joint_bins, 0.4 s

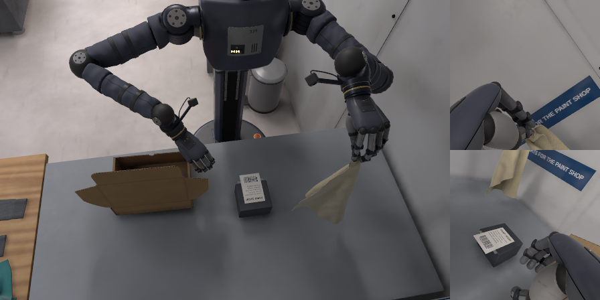R joints 63 74 -80 127 64 -34 32, 452 -180 192, 2 30 -95, 85 50 18, 36, tips 15 22 124, 21 72 125, 4 72 125, -13 73 122, -28 75 109. L joints 84 30 -45 98 29 -86 43, 674 159 537, 57 0 -82, -82 -1 -57, 0, tips 11 -41 124, 21 -46 124, 5 -53 125, -12 -47 122, -28 -49 109. Torso joints 799. Base. Camera 986 -214 1196, -49 9 -87, 14 99 3

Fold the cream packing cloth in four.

128 128 128 128 128 128 128 95 128 128 128 128 128 128 128 128 128 128 128 128 128 128 128 128 128 128 128 128 128 128 0 128 128 128 128 128 128 128 128 128 128 128 128 128 128 128 128 128 128 128
